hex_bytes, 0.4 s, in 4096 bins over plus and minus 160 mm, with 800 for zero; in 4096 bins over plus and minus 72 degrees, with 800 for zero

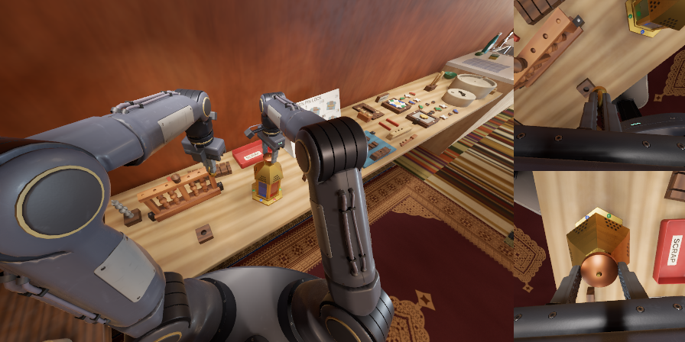R 51 508 508, 1 100 -1, -55 1 83, 51. L -150 437 378, 0 100 0, 96 0 -29, 5. Base. Head 0 50. Camera 769, 0 77 64, 100 0 0

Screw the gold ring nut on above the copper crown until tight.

80280282E7FA80E8005DA800800800800800800FFF800800800800800
